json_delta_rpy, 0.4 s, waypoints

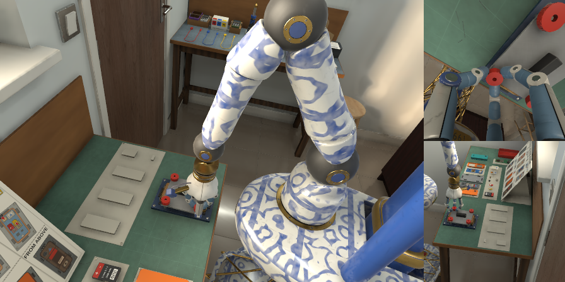R 335 66 46, 1 -1 -100, 31 -95 1, 20, tips 0 -18 147, 15 10 146, -15 9 146. Base. Camera 213 526 737, 18 -72 -66, -93 -35 13

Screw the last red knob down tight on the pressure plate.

{"arm": {"position": {"x": -0.2, "y": 0.2, "z": -1.2}, "rotation": {"roll": 0.5, "pitch": -0.1, "yaw": -48.5}, "grip": 0.04, "thumb": {"thumb_x": 0.0, "thumb_y": 12.0, "thumb_z": -5.5}, "index": {"index_x": -13.0, "index_y": -10.0, "index_z": -7.0}, "middle": {"middle_x": 14.7, "middle_y": -9.9, "middle_z": -7.8}}, "base": {"forward": -0.1, "left": -0.1, "turn_left": 0.0}}
